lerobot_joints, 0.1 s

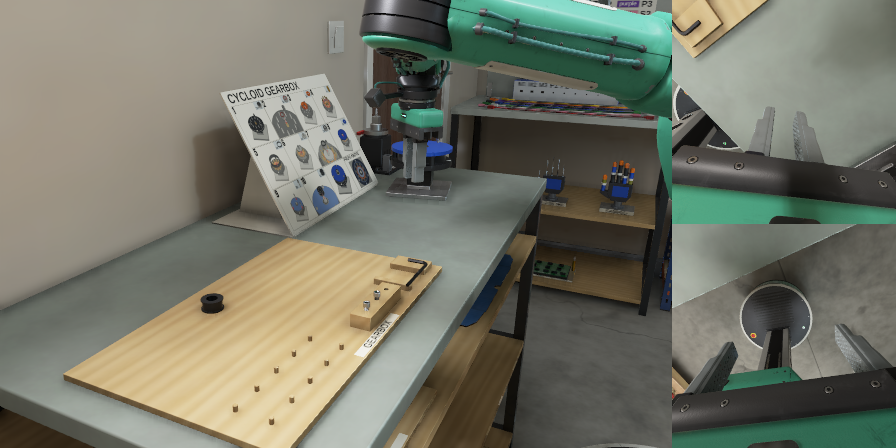R joints 142 42 -100 125 -44 89 -100, 347 -138 377, 0 1 -100, 0 -100 -1, 110. L joints 109 48 -111 115 -82 78 -56, 520 218 129, 0 0 -100, 86 -51 0, 22. Torso joints 618. Base. Camera -23 1126 403, 59 -74 -33, -78 -62 0
{"right_j1.pos": 142.5, "right_j2.pos": 41.9, "right_j3.pos": -100.1, "right_j4.pos": 125.1, "right_j5.pos": -43.7, "right_j6.pos": 89.3, "right_j7.pos": -100.3, "right_grip.pos": 100, "left_j1.pos": 108.6, "left_j2.pos": 48.2, "left_j3.pos": -111.2, "left_j4.pos": 115.3, "left_j5.pos": -82.1, "left_j6.pos": 78.2, "left_j7.pos": -56.4, "left_grip.pos": 20, "t1.pos": 618.0, "forward.pos": 0.0, "left.pos": 0.0, "turn_left.pos": 0.0}

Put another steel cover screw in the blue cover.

{"right_j1.pos": 142.5, "right_j2.pos": 41.9, "right_j3.pos": -100.1, "right_j4.pos": 125.1, "right_j5.pos": -43.7, "right_j6.pos": 89.4, "right_j7.pos": -100.3, "right_grip.pos": 100, "left_j1.pos": 110.1, "left_j2.pos": 55.8, "left_j3.pos": -113.7, "left_j4.pos": 118.9, "left_j5.pos": -83.6, "left_j6.pos": 78.9, "left_j7.pos": -59.3, "left_grip.pos": 20, "t1.pos": 617.7, "forward.pos": 0.0, "left.pos": 0.0, "turn_left.pos": 0.0}
